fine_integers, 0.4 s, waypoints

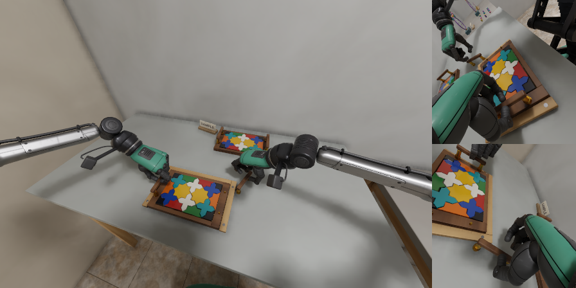R 461 -54 50, 5 7 -100, 55 83 8, 14, tips 17 26 106, 17 67 107, 6 44 74, -10 40 66, -22 39 59. L 420 234 45, 1 -5 -100, 17 98 -5, 2, tips 18 -34 107, 19 -57 109, 7 -45 62, -10 -43 56, -22 -42 51. Base. Head 6 33. Camera 152 9 466, 75 9 -66, 10 -99 -2
46123,-5376,5013,8947,29801,1215,1410,1688,2629,10601,1741,6710,10723,640,4368,7446,-1003,4013,6644,-2167,3886,5932,42014,23425,4540,2693,31196,-774,230,1784,-3353,10733,1864,-5662,10889,663,-4504,6247,-1034,-4291,5631,-2195,-4185,5100,0,0,0,1049,5745

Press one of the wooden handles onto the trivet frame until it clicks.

46143,-5378,3545,8976,29879,1163,1413,1692,2620,10602,1740,6715,10718,639,4372,7478,-1006,4018,6672,-2148,3887,5916,42036,23431,4409,2677,31191,-770,32,1780,-3302,10683,1857,-5665,10890,665,-4427,6303,-1069,-4241,5609,-2154,-4185,5089,0,21,2,1035,5749
